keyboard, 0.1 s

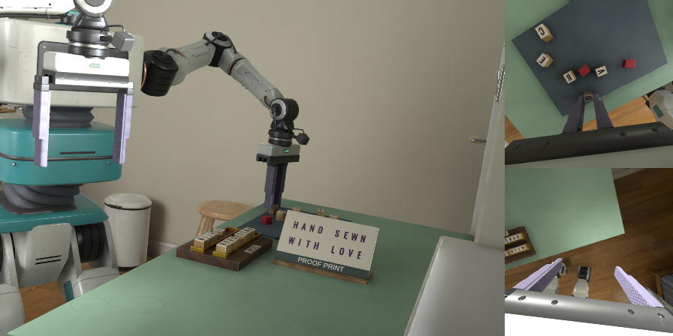R -262 191 1004, 0 100 0, -73 0 -68, 128. L 98 385 1644, -1 100 0, -67 -1 -75, 21. Base. Camera 418, 2 17 98, 99 -11 0

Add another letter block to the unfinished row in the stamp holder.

L> r3 x21
